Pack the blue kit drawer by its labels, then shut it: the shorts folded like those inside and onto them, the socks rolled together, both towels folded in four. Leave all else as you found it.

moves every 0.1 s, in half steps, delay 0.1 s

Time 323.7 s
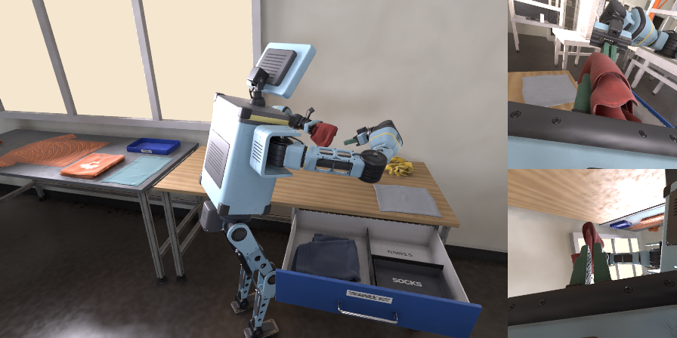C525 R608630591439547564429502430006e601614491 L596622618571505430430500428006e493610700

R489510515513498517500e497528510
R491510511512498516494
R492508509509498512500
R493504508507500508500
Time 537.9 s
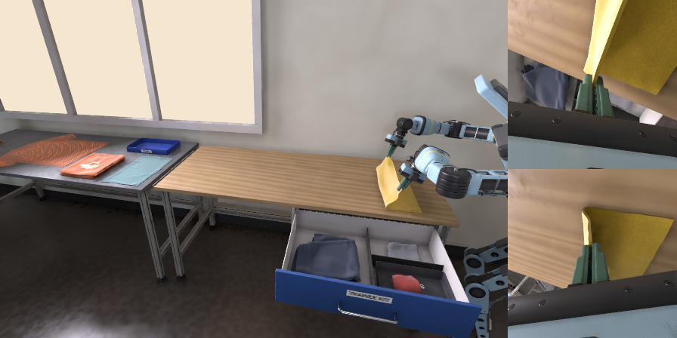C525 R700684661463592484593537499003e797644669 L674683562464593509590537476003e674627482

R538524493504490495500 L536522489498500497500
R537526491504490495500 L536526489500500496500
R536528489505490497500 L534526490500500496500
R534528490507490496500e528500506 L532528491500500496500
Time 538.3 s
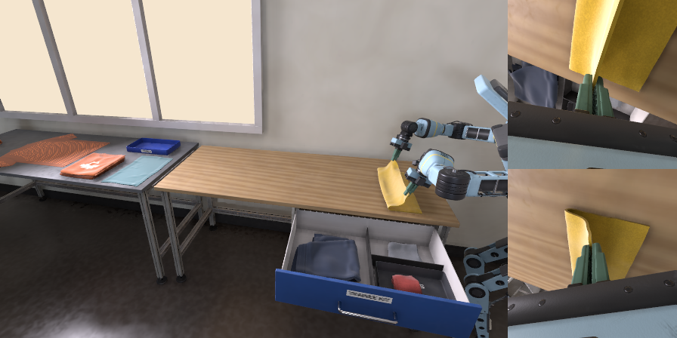C525 R709689659467593485594534507003e803646670 L681688560467594509591535476003e674630482

R532530491507490496500 L532530491499500494500
R531532493505490497500 L531532490
R529536494505490497500 L530534491498500497500
R525532494505492497500 L524532492498500497500
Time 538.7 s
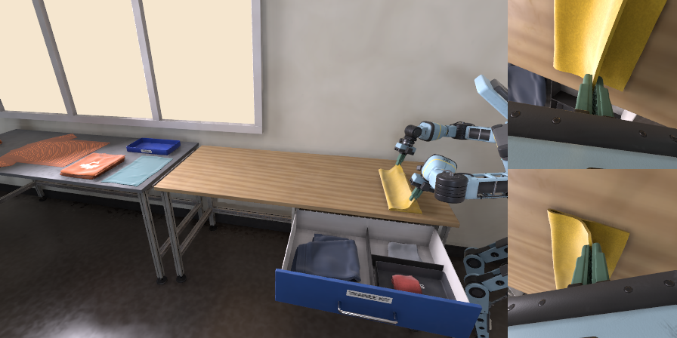C525 R716697658470595487594531516003e808647671 L688696558469595508592532476003e674634483

R520530494503492498500 L519530493
R515526498503494498500 L514526496501500497500
R512524497502494499500 L512524497
R510520496502496499500 L508520497
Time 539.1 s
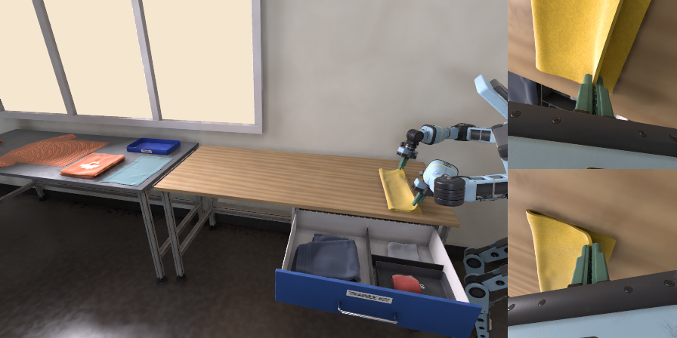C525 R719703657472595487593530521003e811649671 L692702557471595507592530476003e674638484

R506516499502496499500 L506514499
L503508498
R502502499
hold
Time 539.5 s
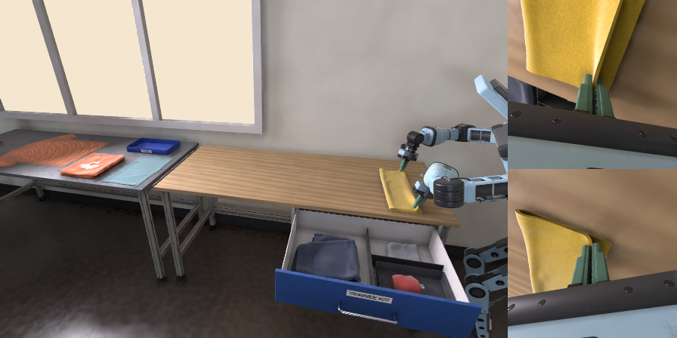C525 R720705656473595488593529522003e811650671 L693704557471595508592530476003e674639484

R500500500
L500500500
L500500500499500498500
R503502501502500499500 L502502499498500497500
R506504501502500496515 L506502499500500496514
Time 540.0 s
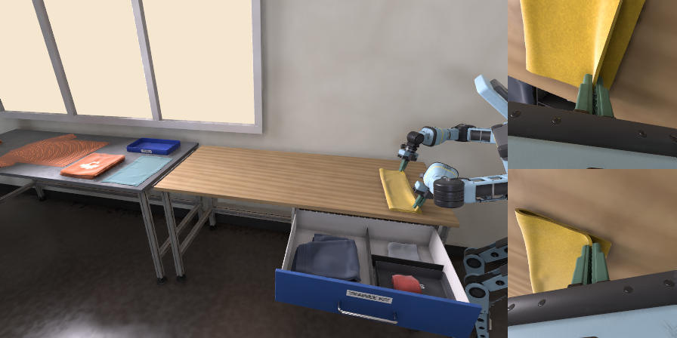C525 R720705656473595488593529522003e811650671 L693704557472596507592529475003e674639484

R509502504504500491513 L512502497499500491513e500494500
R514498503503500486509 L516498495496500486517
R517498504503500482500 L517498497494500483500
R517500504504500481500 L518502496494500480500
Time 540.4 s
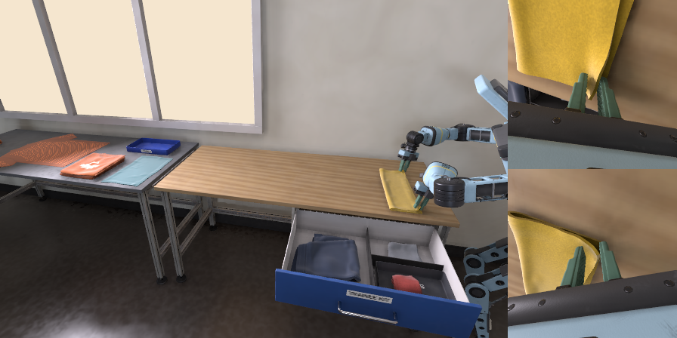C525 R723705657483598490595519523022e809649671 L696704556481598504595519475022e674639484

R515502505504498481500 L518504496496500482500
R514502503505498482500 L517502494496500482500
R514502503505500485500 L518500496495500484500
R514500503503500486500 L517500497497500488500
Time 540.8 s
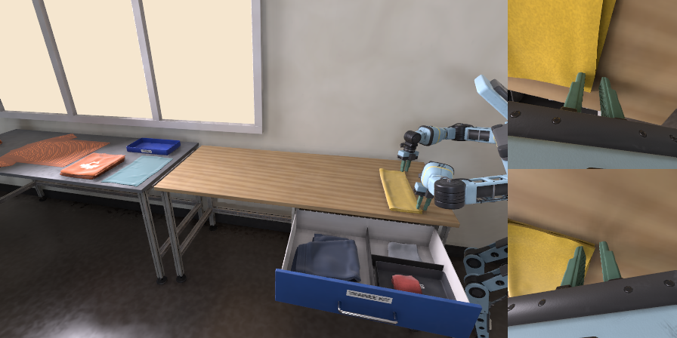C525 R727705658496600494597506524022e805648670 L700704555495600501597505474022e674640483

R514498503503500489500 L517498497499500491500
R513492501501500494505 L514492496499500494505
R511480503501500497500 L512480497
R507468503500498500500e506478506 L510466496499498498500
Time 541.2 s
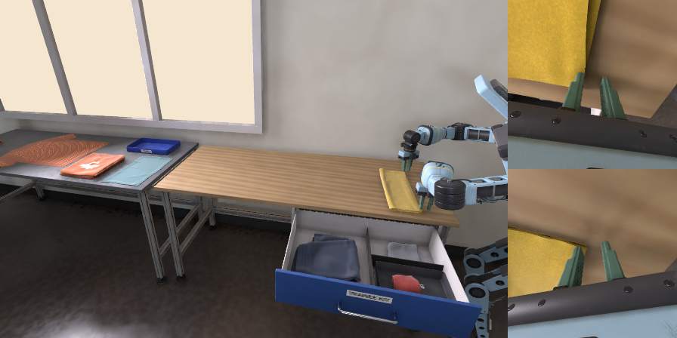C525 R729703659501600495597500524027e805647671 L703702554500600500597500474027e674639482

R500468500498488501500 L501460494499488498500
R496474500498476501500 L492458491502478499503
R488480500499472503500 L484460486502472499500
R482482502499472503503 L480464479501470497503
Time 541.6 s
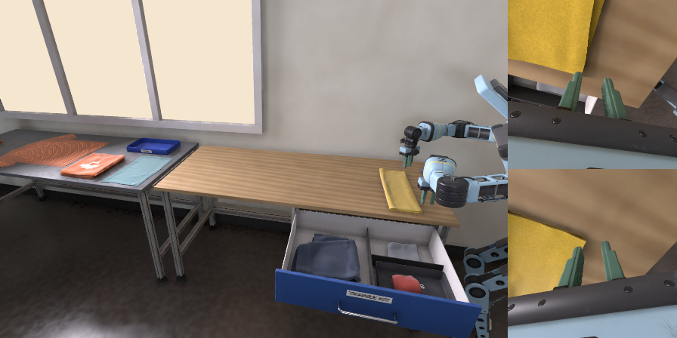C525 R729698659501600494593501536027e805644671 L702694552501600501599500486030e674636480

R479486501499472503500 L476468477501472497500
R478488499499472503500 L472472475501472497500
R478492499499472503500 L471474473501472497500
R476492499499472503504 L472478470499472498506e506482456
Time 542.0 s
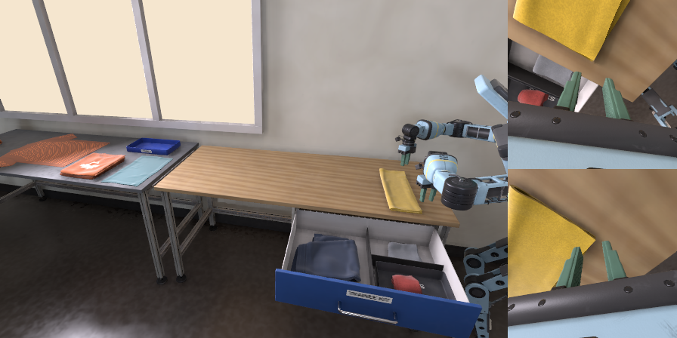C525 R724695659500600494583503555030e801643670 L697687547503600502600497508033e675633472

R475494502499472503500 L471480469499472498500
R475496502498472504500 L469480470501472497500
R477498500498472504500 L469484470501472497500
R477498500500472504504 L470484467501472497505
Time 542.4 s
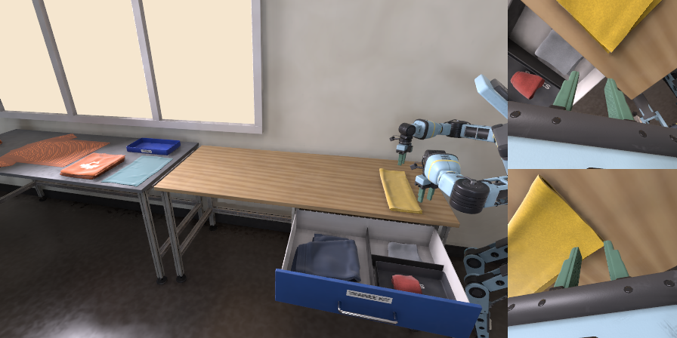C525 R718694659499600492567506574034e795642668 L689682539504600503595495532039e677630461

R475502502500472504500 L472486466502472499500
R474504500499472503500 L472486466500472500503
R477504500499472503500 L472486466499472498500
R478506502499474503504 L470488467501472497503
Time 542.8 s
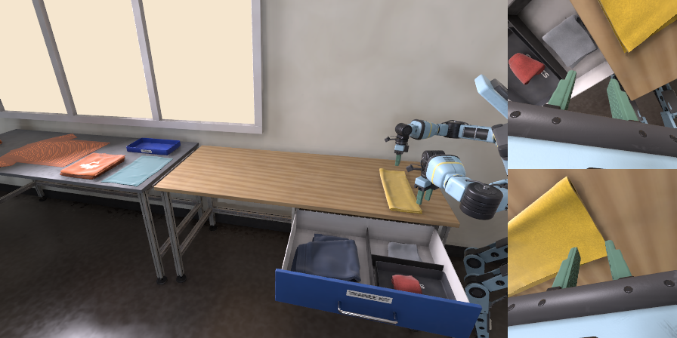C525 R713694659498600492552508585038e791643667 L684679532504600504587494549047e679629454

R479510501499476503500 L472490466501470497500
R483512499499476503500 L472490463501472497503
R487512501499480503500 L475492464502474499500
R489510502499484503500 L476494465500474500500
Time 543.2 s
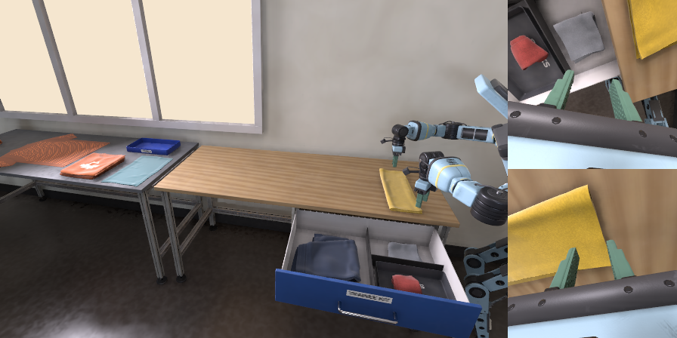C525 R709696660498600491533509594042e787644664 L677677524505600507572491569053e684629443

R494510501499486503500 L480494468499476498500
R496508500500488500505 L483496468501478497504
R498504501500494500500 L486498474502482499500
L490498476500484500500
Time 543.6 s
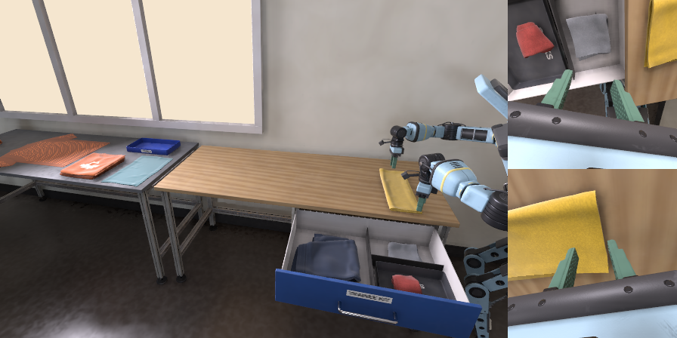C525 R708698660498600490525510596047e785644664 L673676517506600508559490580057e688629437

R501500502500500500497 L493498481499488498500
R500500500 L495500484500490500500
L497500492500494500500
hold
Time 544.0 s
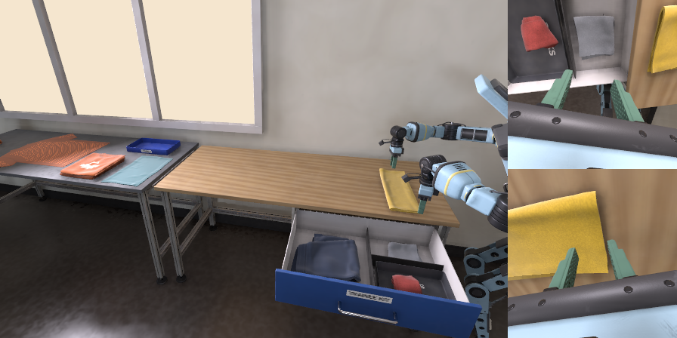C525 R708698660498600490525510596044e785644664 L672676513505600508553490584057e690629435

hold
L500500500
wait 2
R502508499e504496502
R503516501500500500503
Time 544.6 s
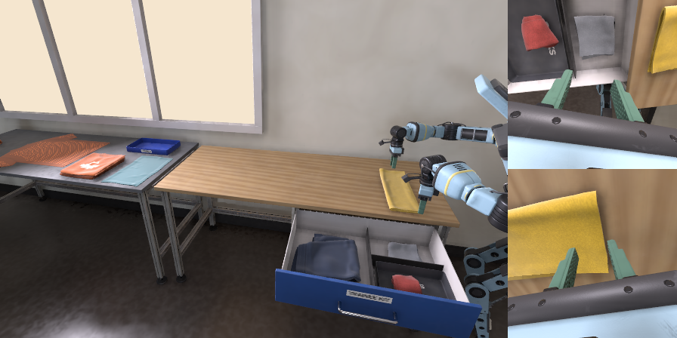C525 R708698660498600490525510596044e786644664 L672675513506600508553490584057e690629434

R503522501
R504528500498500501495
R506532501
R504530502
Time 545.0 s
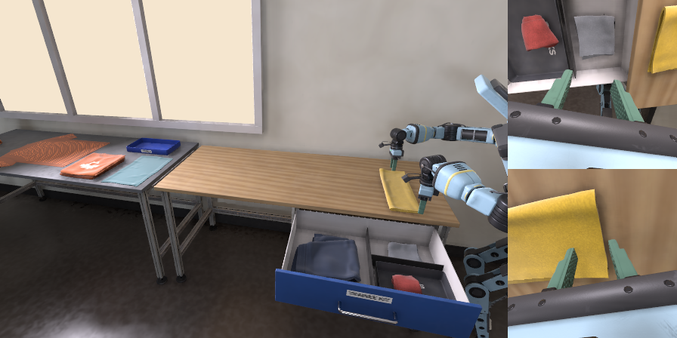C525 R709704660498599490525511596042e787647664 L672675513506600508553490584057e690629434

R503524501
R502520499
hold
R502506499500500500495
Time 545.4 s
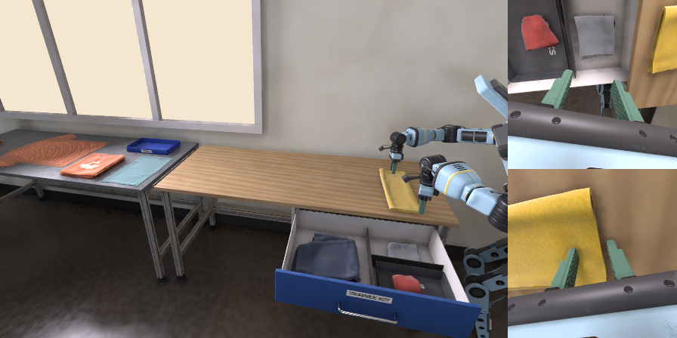C525 R709708660497599490525511596042e787648664 L672675513506600508553490584057e690629434

R501506497
R501508497499500498494
R501508497
R501508497500500500495
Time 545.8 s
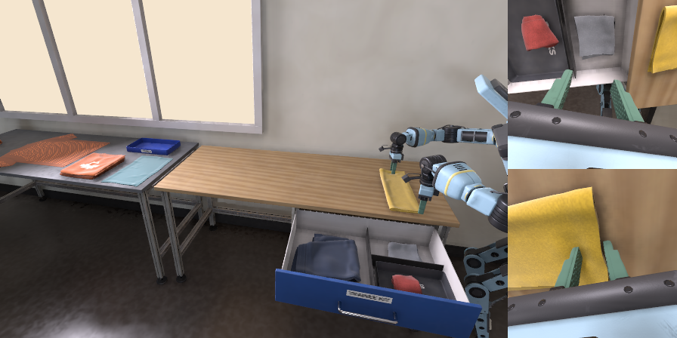C525 R709708659497599489525512596033e787649664 L672675513506600508553490584057e690629434

R500508496 L498500501
R501508497499500498495
hold
R501510497500500500495
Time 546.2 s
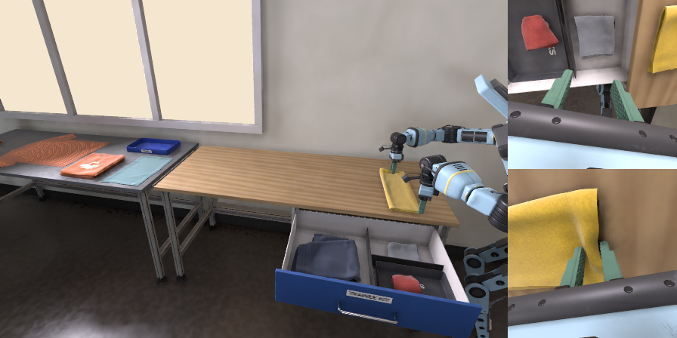C525 R709708659497599488525513596024e787649663 L672675513506600508553490584057e690629435

hold
R501510497501500497495
R502510496
R502510496499500498495
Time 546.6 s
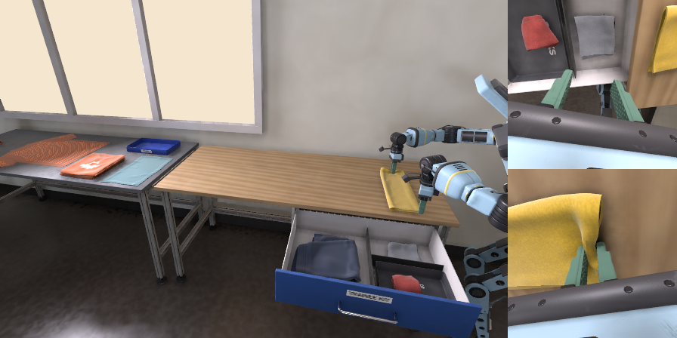C525 R709708658497599488525513596015e787649663 L672675513506600508553490584057e690629435

hold
R502512496500500500494
R501512494
R501512494499500498495
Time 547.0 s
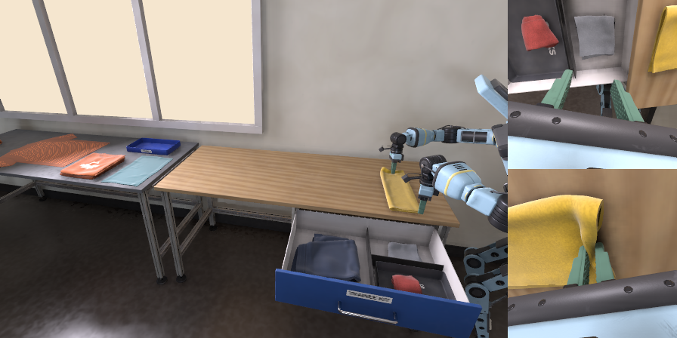C525 R708708657496599487525514596010e787649663 L672675513506600508553490584057e690629435

R501512494499500498495
R501512494499500498495
R501512494
hold
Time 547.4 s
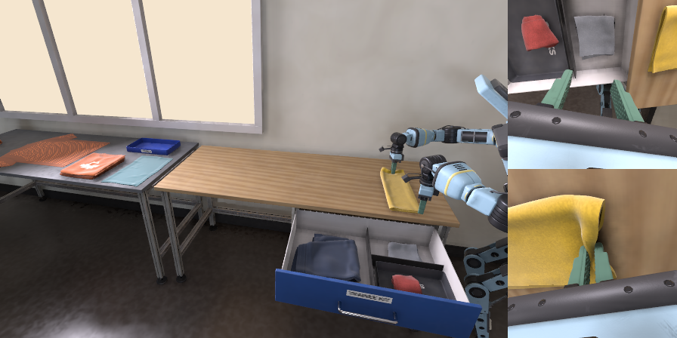C525 R708708657496599486525514596009e787649663 L672675513506600508553490584057e690629435

hold
R501502494 L499500498
R500492493 L497502495500498500500
R499482494 L496502493
R497474492 L496502490502496499500
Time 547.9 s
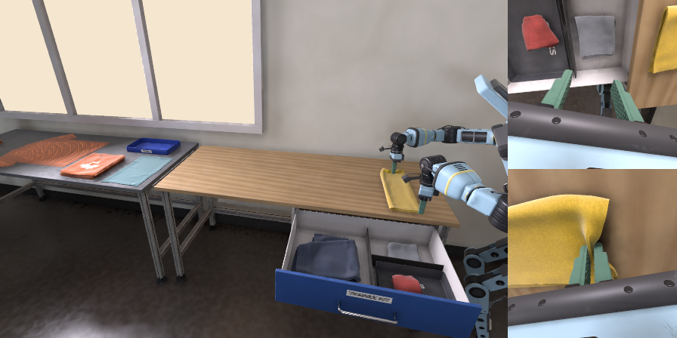C525 R708707656497599486525514596006e787649663 L671676512505600508552490585057e690629434

R495470489 L494502487502496499500
R496468486 L493502485502496499500
R497466483 L493502485502496499500
R494464480e491478501 L493502485500496500500
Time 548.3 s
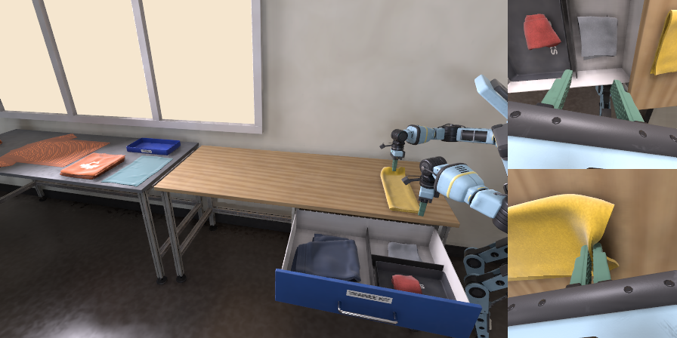C525 R707700653496599486525514596005e786646664 L670676510506599510550488586057e693629431

R494462475 L492504484500494500500
R493460469 L494504483502494499500
R490458466 L494502483502496499500
R489456464 L492502484502496499500
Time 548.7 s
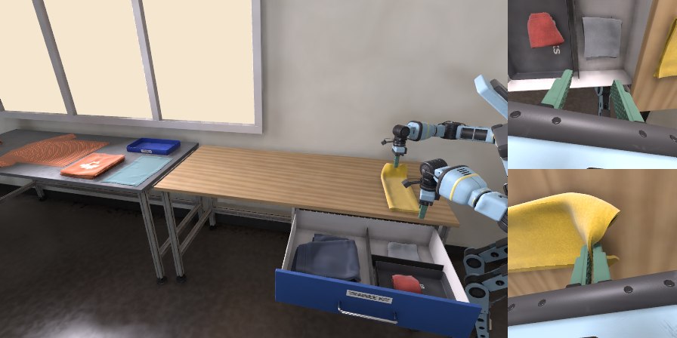C525 R706692648496599486525514596005e784643664 L669677507506599511547488588057e694629429

R487456461502500499500 L493502485502494499500
R489458460 L493502485502494499500
R490456457 L493502485502496499500
R488456455502500499500 L493502485500496500500
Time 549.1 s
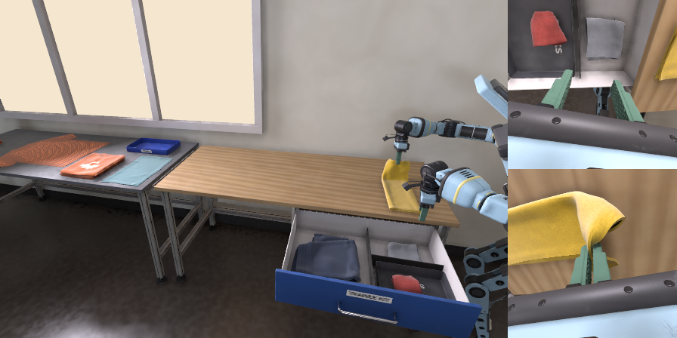C525 R703681639497599487525513596005e779638661 L667677503506599512543486589057e697630426

R487458454 L494502487500496500500
R487462454 L495502489502496499500
R486464452e475476483 L497502492
R485466450 L497502495500498500500
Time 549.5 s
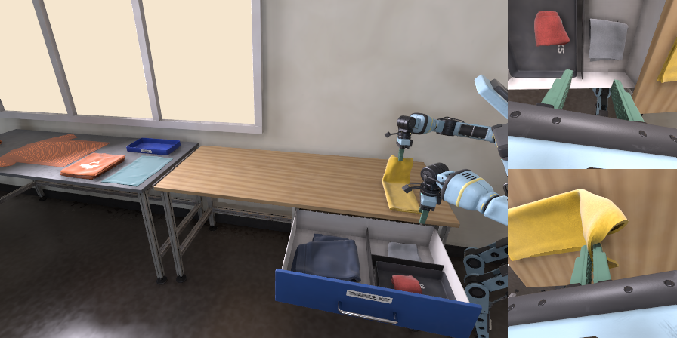C525 R701673629497599488526513596005e774635658 L666677500506599513540485590057e698630425

R486472447502500499500 L498502497
R485476446
R484480441
R484486441
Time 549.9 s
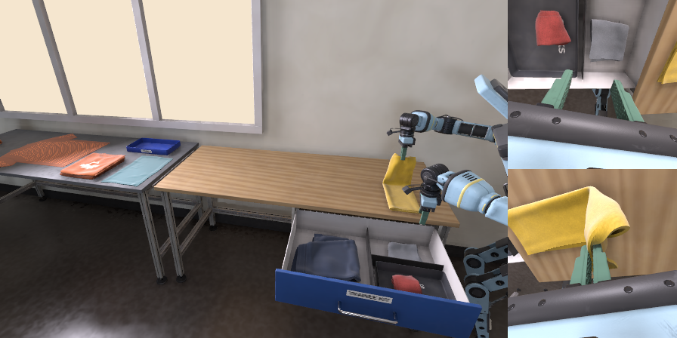C525 R697666616497599488526512596005e766630651 L665678499506599513539485591057e699630424

R484494441503500501500
R483500440
R483506440
R483512440502500499500e469496463
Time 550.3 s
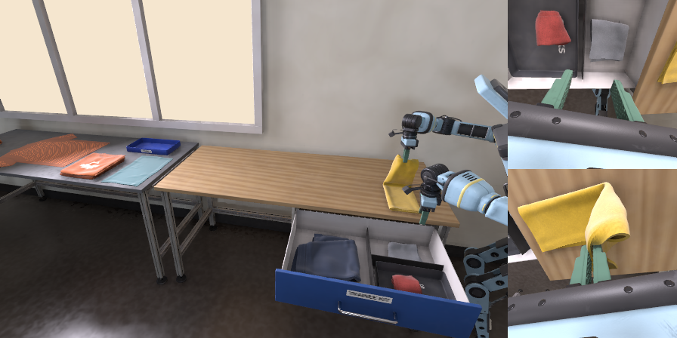C525 R694665604497599490526511596005e760629646 L665678499506599513540485591057e699630424

R484520441e468498461
R484522444503500501500
R485526446503500501500
R486530447
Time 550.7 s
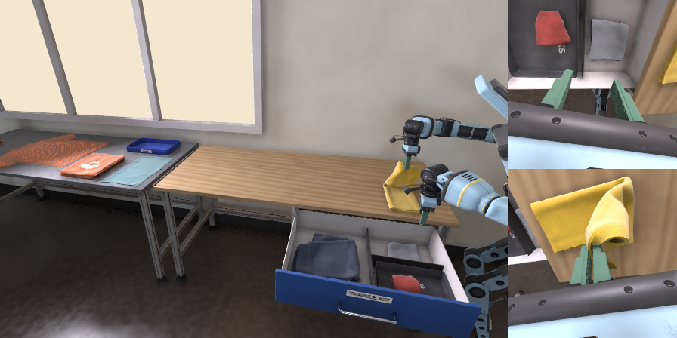C525 R690669591498600491526509596005e754630637 L665678499506599513540485591057e699630424

R487534449502500499500
R486536452
R487540454503500501500
R488542455
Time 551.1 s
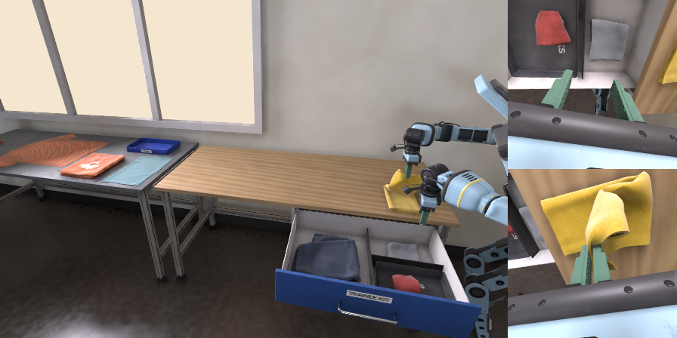C525 R687677579499600493526507596005e748634626 L665678499506599513540485591057e699630424

R488542458
R488542462
R490542466502500499500
R493540469e490510469
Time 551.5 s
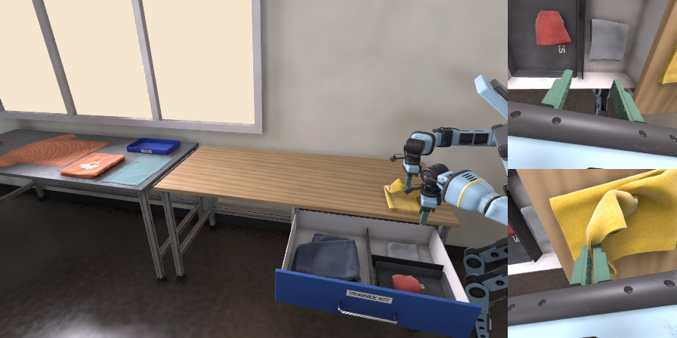C525 R684687570499600494526506596005e745639618 L665678500506599513540485591057e699630424

R492538472
R492536476
R496534482
R496532486503500501500
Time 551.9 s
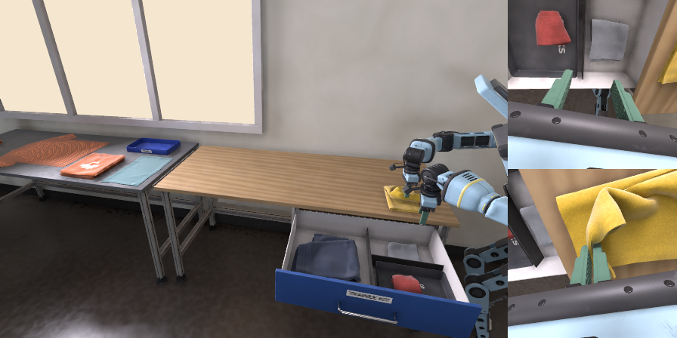C525 R683694564499600494526506597005e744641614 L665678499506599513540485591057e699630424

R497528488
R498526489
R499524494
R498518497
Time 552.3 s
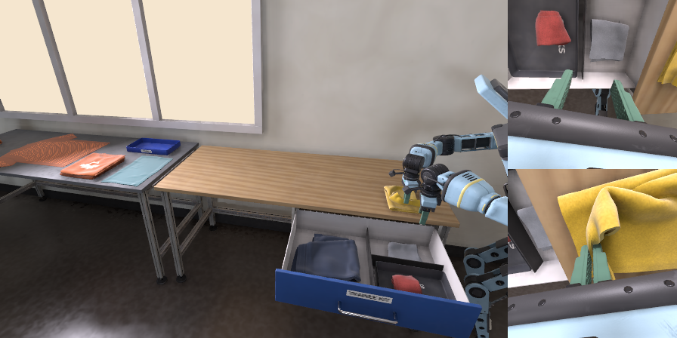C525 R682701562499600495525505597005e744644610 L665678499506599513540485591057e699630424

R499510498
hold
hold
hold
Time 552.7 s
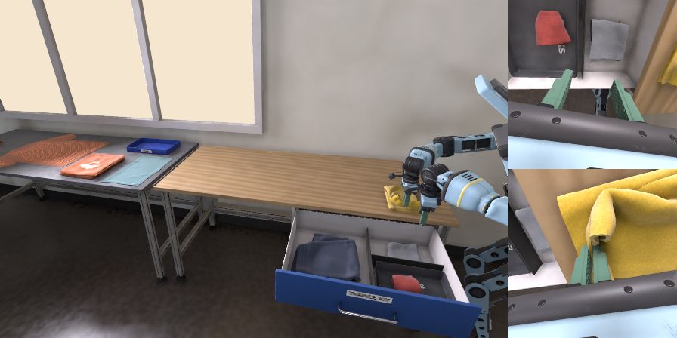C525 R682703561499600496525505597005e744645610 L665678499506599513540485591057e699630424

R506502499497500499500
R511502495497500499514
R508502490496500500512
R503502486496500500513
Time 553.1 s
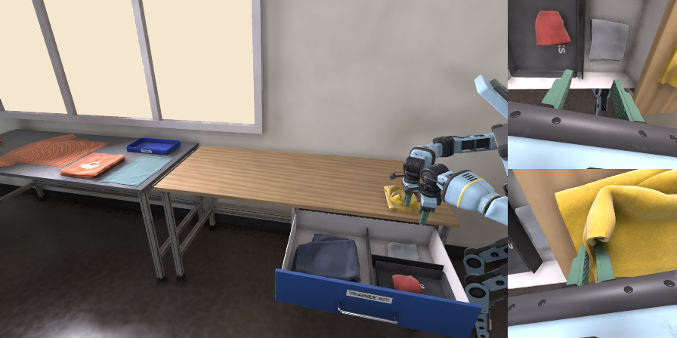C525 R683704560499600493525507596019e744646611 L665678500506599513540485591057e699630424

R507500484494500501500
R513498480492500503509
R518498479492500503500
R518498479492500503500
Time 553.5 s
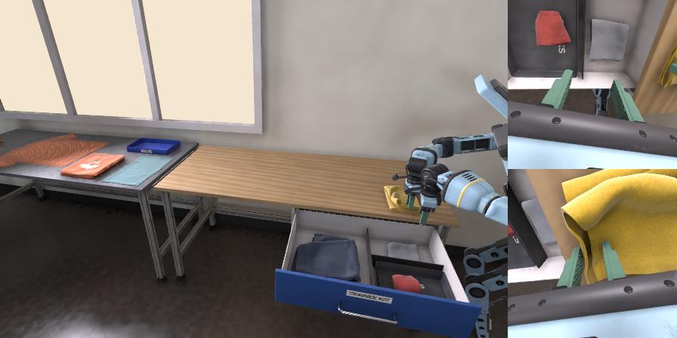C525 R686704556497599488525512596029e745648613 L665678500506599513540485591057e699630424

R519498478492500503500e504504514
R519498478492500503500
R518498479489500502500
R515498479489500502504
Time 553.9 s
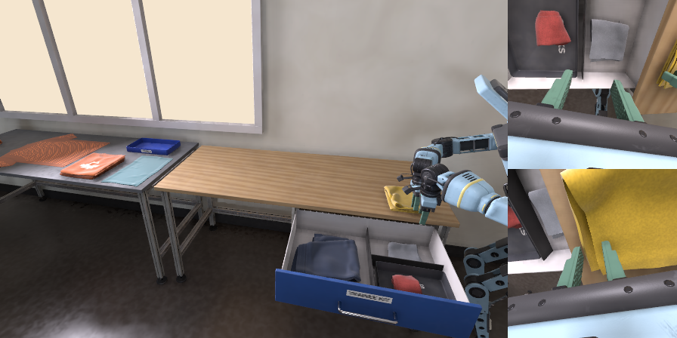C525 R690703551495598482525519595029e746650616 L665678499506599513540485591057e699630424

R512498478491500501500
R508498479491500501497
R505496478492500503500
R502490480494500501500
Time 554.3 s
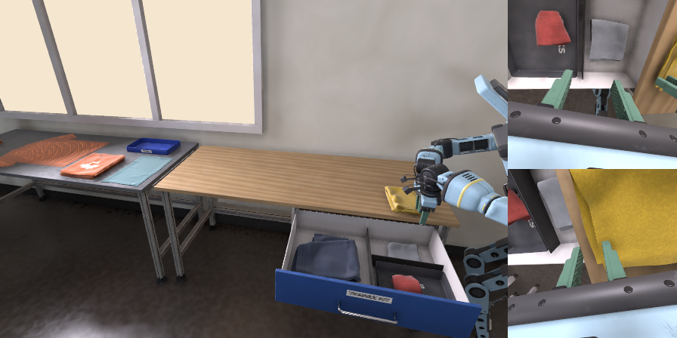C525 R692702546494597475525525594030e747652616 L665678499506599513540485591057e699630424

R499476487
R496460498498500501504
R502444518500500500500
R509436537503500498505e503460531
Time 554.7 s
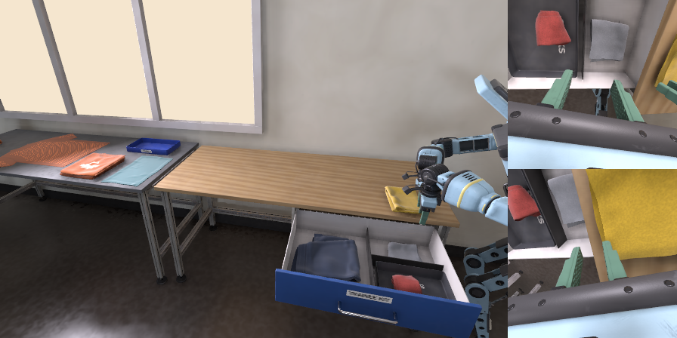C525 R692694546493596474525527593034e747648617 L665678499506599513540485591057e699630424

R512438554504500500500
R514446564504500500500
R517454572503500498500 L501500509
R518458574505498497504 L504498518
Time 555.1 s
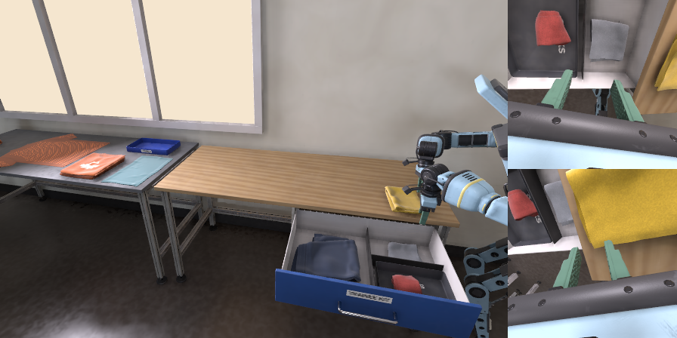C525 R695682560494597477525524594036e750641628 L665678500506599513540485591057e698630425

R519462575506498499500 L507498526500498500500
R520466577506500499500 L507498531e483496515
R518468578 L510498539500496500500e479494523
R519470580503500498503e534478550 L512498545e478496525
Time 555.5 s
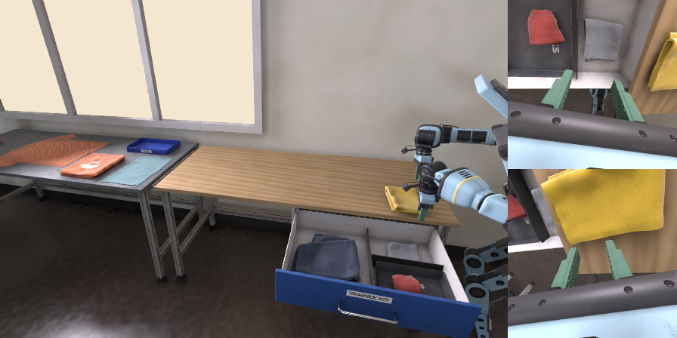C525 R700674577495598480525520595040e756637639 L667677507506599513538485591057e695629429

R519474580506500499500e534478547 L513502551501496502500e477498531
R519476580506500499500e538484545 L515504554502496499500
R519478580505500497500e538486542 L516506556502496499500
R519480583505500497504 L516506559
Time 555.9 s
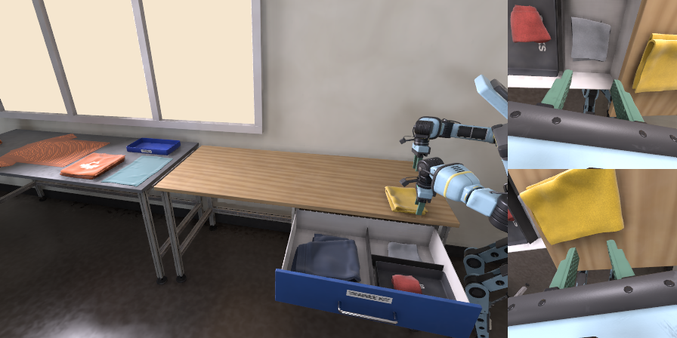C525 R704668595496599484525516595043e764633650 L670678519506599514535484592057e688629436

R520482584 L515510557500496500500
R520482582504500500500 L515512557500496500500
R519486575506500499500 L516514556502496499500
R518490569505500497503 L513514555503496501500
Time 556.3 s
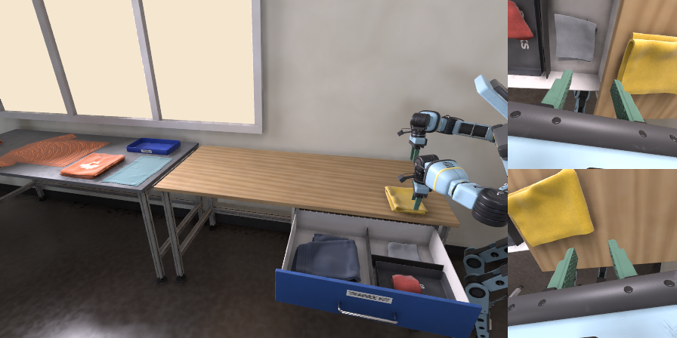C525 R708664613497599488525513596047e773631657 L674680532506599515532484593057e682630447

R516494559503500498500 L513518555501496502500
R513496551 L515520554500496500500e480502550
R510498543503500501500e524490516 L514522553502496499500
R509498532e516482511 L513522551502496499503
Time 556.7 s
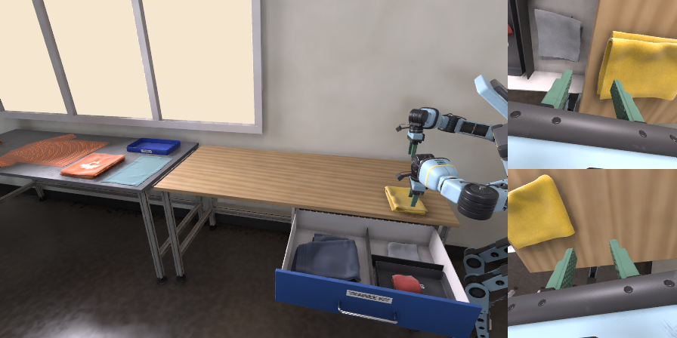C525 R711663625497599490525511596050e779630662 L677685544505599515529484594057e678631458

R503498517502500499500e511486507 L512526545500496500500
L510526539501496502496
R500500500 L509524530
L509522525500498500500
